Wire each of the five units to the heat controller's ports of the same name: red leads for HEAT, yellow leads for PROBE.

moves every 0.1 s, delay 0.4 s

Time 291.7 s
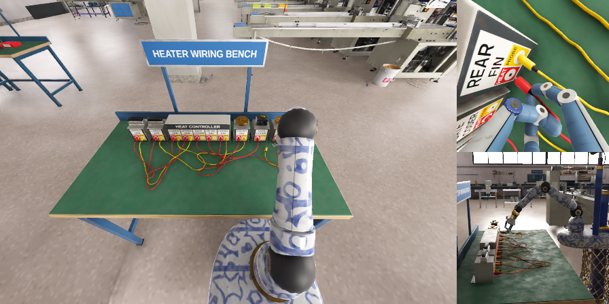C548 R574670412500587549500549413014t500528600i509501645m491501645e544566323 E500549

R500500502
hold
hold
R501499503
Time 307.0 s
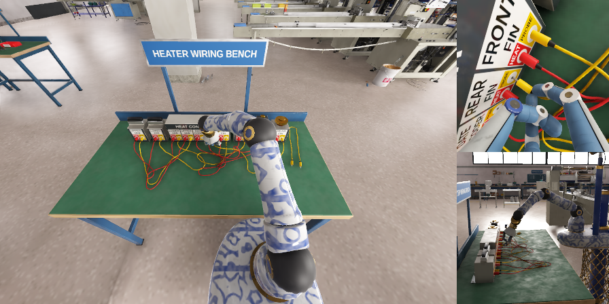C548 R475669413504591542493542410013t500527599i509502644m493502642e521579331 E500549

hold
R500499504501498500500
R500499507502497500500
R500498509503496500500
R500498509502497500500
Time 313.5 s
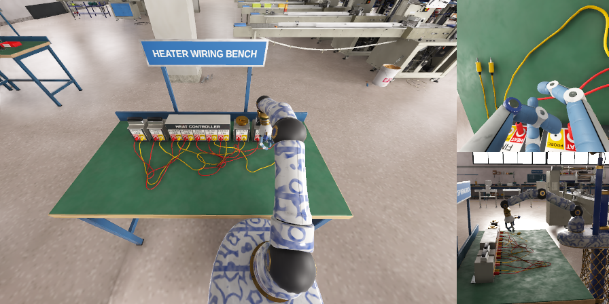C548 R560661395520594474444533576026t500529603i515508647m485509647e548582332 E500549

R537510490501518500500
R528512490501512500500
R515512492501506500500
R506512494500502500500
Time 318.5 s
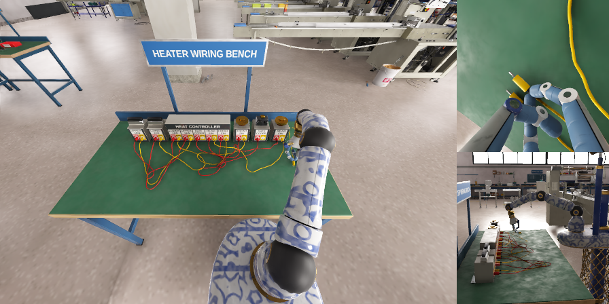C548 R590672382498596471509529595013t500528599i507499642m492499642e566582327 E500549

R476482487498542501500
R475485489499542502500
R474489493499542502500
R474492498499542502500
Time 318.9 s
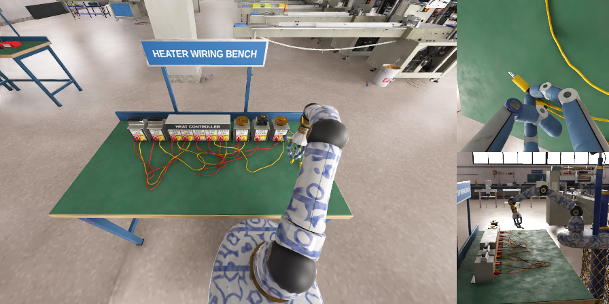C548 R583660375484595474551530581013t500528599i507499642m492499642e564570320 E500549

R475495505500542502500
R476498510500543502500
R478502515500543502500
R481504519501542501500
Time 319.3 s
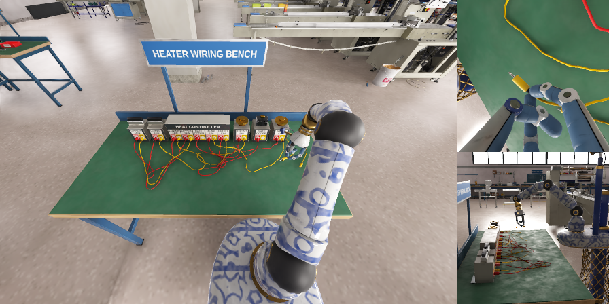C548 R572654372470594486587533537013t500528599i507499642m492499642e561559312 E500549

R483506521501542501500
R484507522501542501500
R484508523502542501500
R484509524502542501500
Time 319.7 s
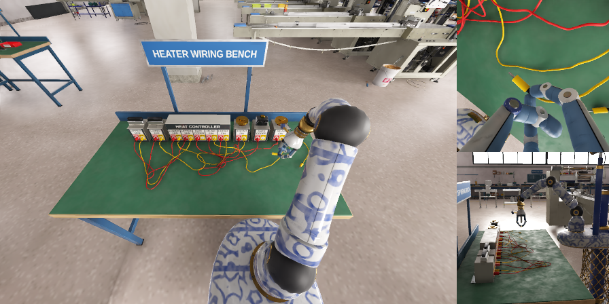C548 R562654378465593506591536480013t500528599i507499642m492499642e555554309 E500549

R484512526502541501500
R486516527502539500500
R491520526502534499500
R495521525502529499500
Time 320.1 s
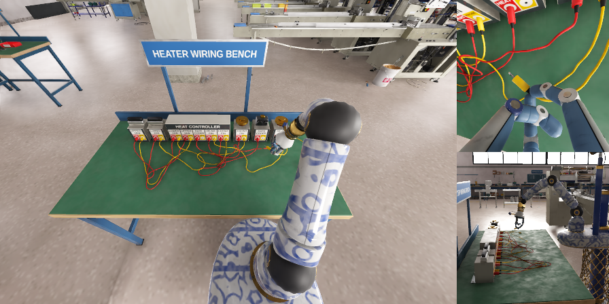C548 R556657387473593526563538432013t500528599i507499642m492499642e547552309 E500549

R498520523502522500500
R498518520501515499500
R499513515501507499500
R500509511
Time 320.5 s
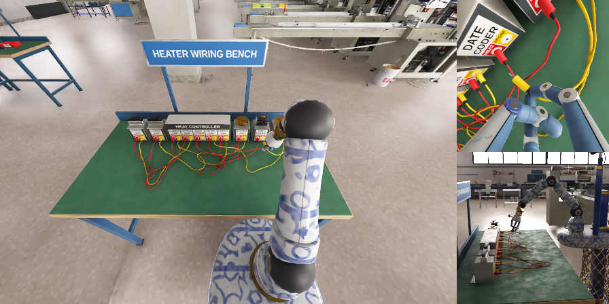C548 R552664398490592538520539410013t500528599i507499641m492499642e537557315 E500549

R501505505
R500502502500500500500
hold
hold
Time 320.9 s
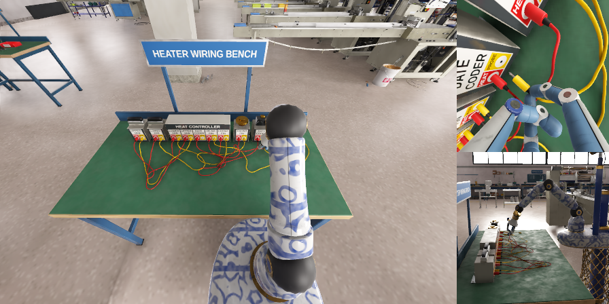C548 R552671406497591540503540409013t500528599i507499642m492499642e533563321 E500549

R500499501
R501499503501500500500
R501500506
R501500508502500500500
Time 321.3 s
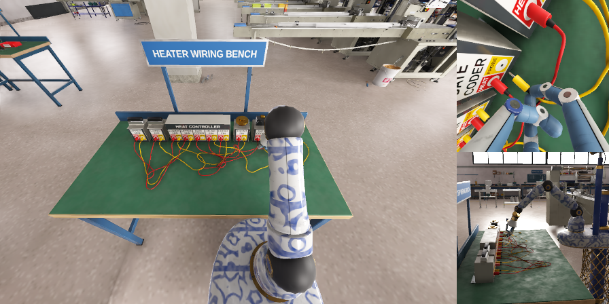C548 R551672407497591540503540409013t500528599i507499642m492499642e532563321 E500549

R500500509
R500499507
R500500506
R500500505
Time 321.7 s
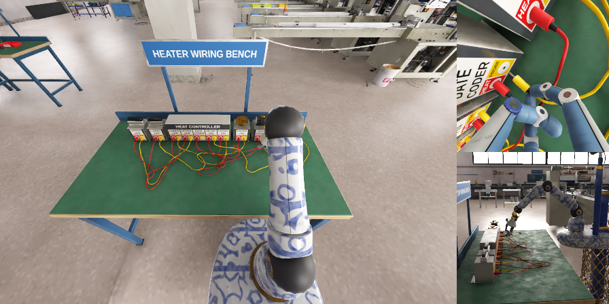C548 R552672409497591542503542409013t500528599i507499642m492499642e533564322 E500549

R500500503
R500499502
hold
R500500501
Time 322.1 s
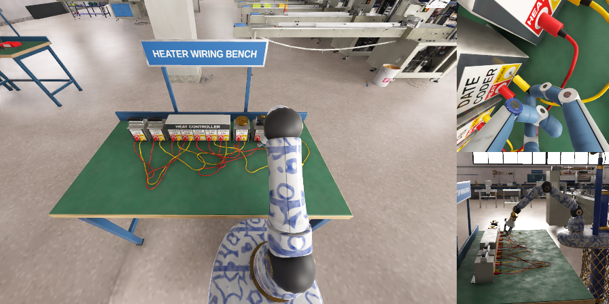C548 R552672412497591542503542409013t500528599i507500642m492500642e533566324 E500549

hold
hold
R502498501502503500500
R504496500504506500500
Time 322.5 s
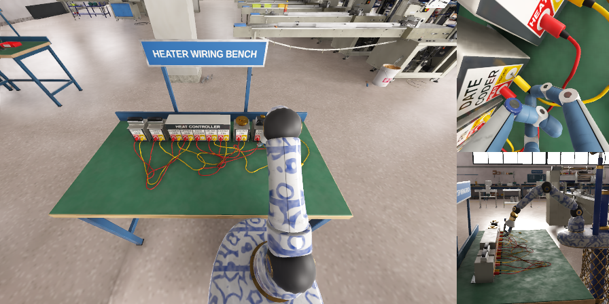C548 R552671412497591542503542409013t500528599i507501642m492501642e533566324 E500549

R504497500
hold
hold
hold
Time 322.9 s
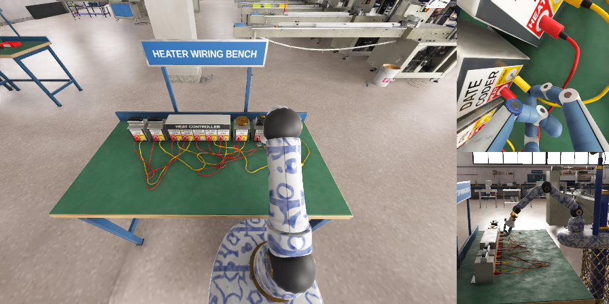C548 R553671412499590545500545410013t500528599i507501642m492501642e532565323 E500549

R500499503
R500499506
R500499509
R500498511
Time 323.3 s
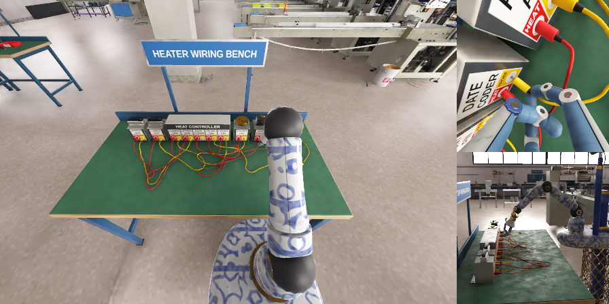C548 R553671412500589545499545411013t500528599i507501642m492501642e533565323 E500549

R500497512
R500496513
R500497513
R500498512
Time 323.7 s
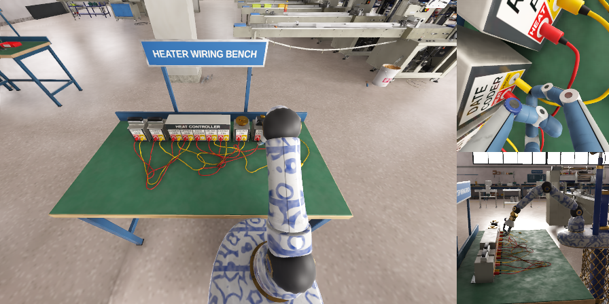C548 R553670415499589545499545411014t500528599i507504642m492504643e532567324 E500549

R500499511
R500500510
Rt500500501
hold
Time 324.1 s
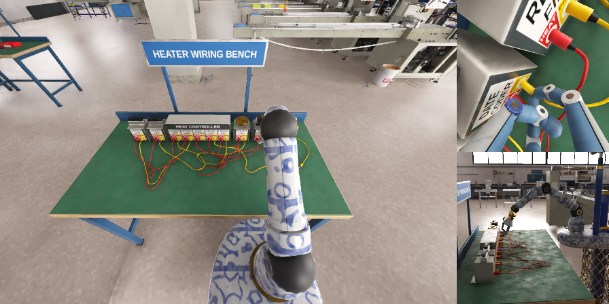C548 R553669418499589545498545411016t500528599i507508643m492507643e531568326 E500549

R500501508t500500502
hold
hold
R500502505
R500504501
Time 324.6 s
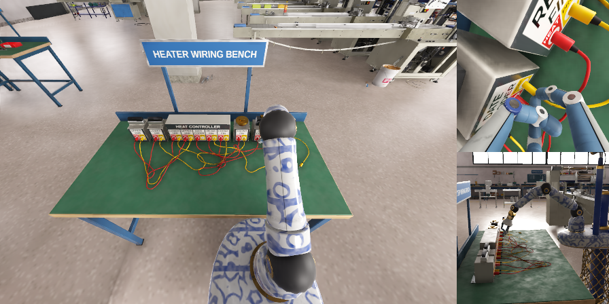C548 R553668419499590544499544410019t500528600i507510643m492509644e531569326 E500549

R500505498
R500506496
R500505495
R500504495
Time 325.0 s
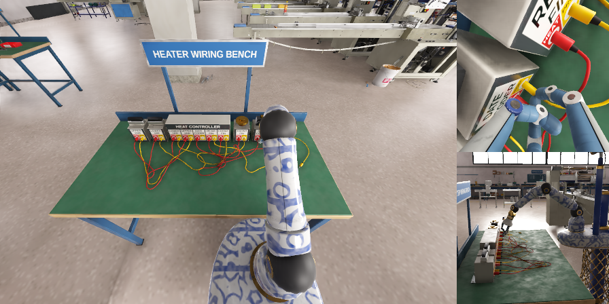C548 R553669418499589545498545411017t500528601i507508643m492508643e531568326 E500549

hold
Ri489500494m511500494
Rt500500501m511501495
hold
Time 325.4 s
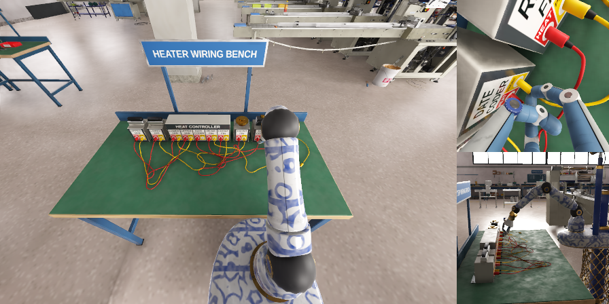C548 R553670415500589545499545411012t500528601i507500641m493500642e532567324 E500549

Rt500500498i508504502m492504502
Ri506503500m494503500
hold
Ri507505501m493505501
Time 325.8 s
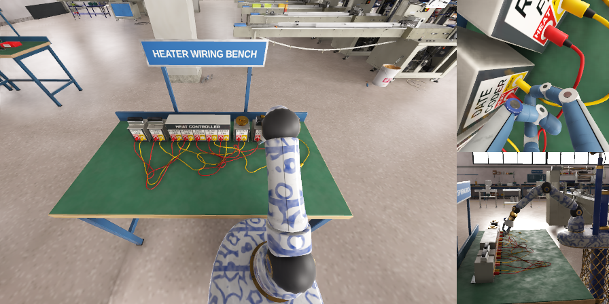C548 R553670415500589546499546411012t500528602i507499641m493499641e532567324 E500549

Ri506506504m494506504
Ri502505504m498505504
Rt500500501i499503503m501503503
Rt500500502i499501502m502502502
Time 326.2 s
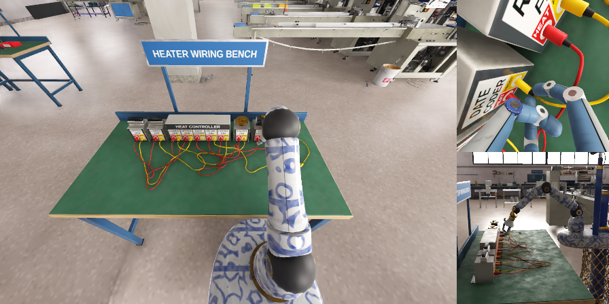C548 R553670415500589545499545411020t500528599i513503641m487503642e532567324 E500549

Ri499501501
Rt500500502
hold
hold
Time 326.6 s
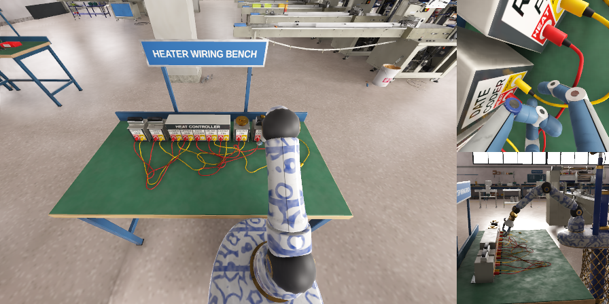C548 R553670415500589545499545411026t500528601i515508646m484508646e532567324 E500549

R500498494
R500495487
R502490477500495500500
R505487471499488500500
R512487467498477500500
R520488468497469500500
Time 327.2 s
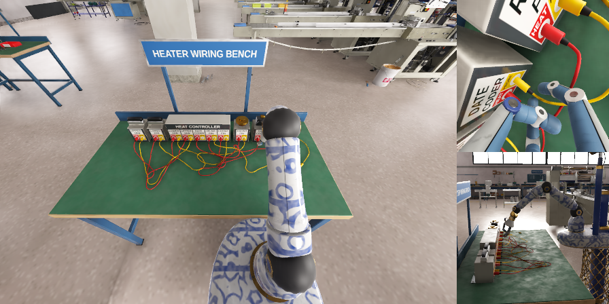C548 R553670412499589545498545411026t500528602i515509646m485509647e532565322 E500549

R527490473497463499500
R530493479496460499500
R531495484496459499500
R532497488497459499500
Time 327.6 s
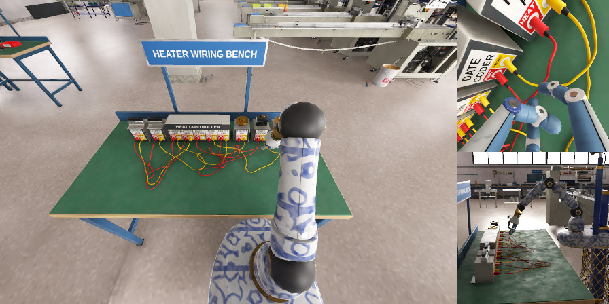C548 R557664400488590542524544414026t500528602i515509646m485509647e544556314 E500549

R532498490498459498500
R531498492498459498500
R530499493498459497500
R530500494498459497500
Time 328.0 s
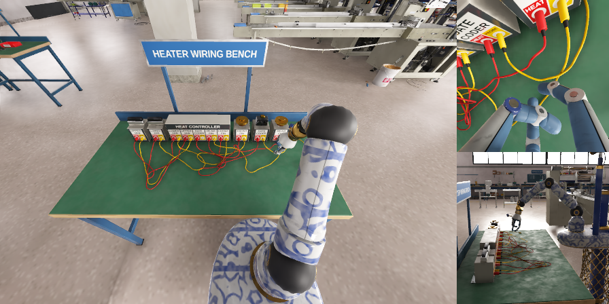C548 R569662392470592526569540439026t500528602i515509646m485509647e558560314 E500549

R531500495499460497500
R532500495500460498500
R532501494500461498500
R533502493500462498500
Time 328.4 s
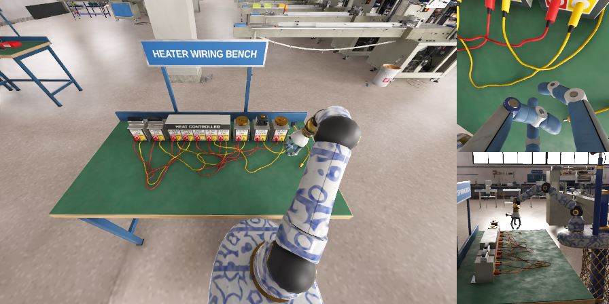C548 R582661389465594505593535488026t500528602i515509646m485509647e568571320 E500549

R533503493501467498500
R531505492501472498500
R525509491500479499500
R517513492500486499500
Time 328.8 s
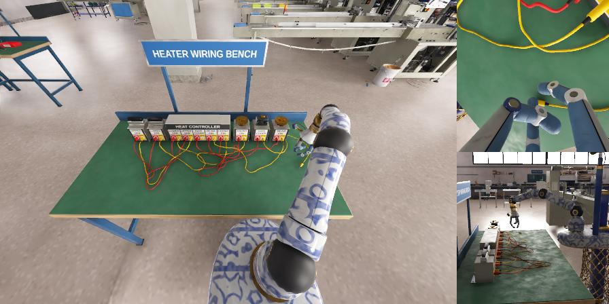C548 R596662386471595487586532540026t500528602i515509646m485509647e575586324 E500549

R508514494500493499500
R501511496
R498506498
hold
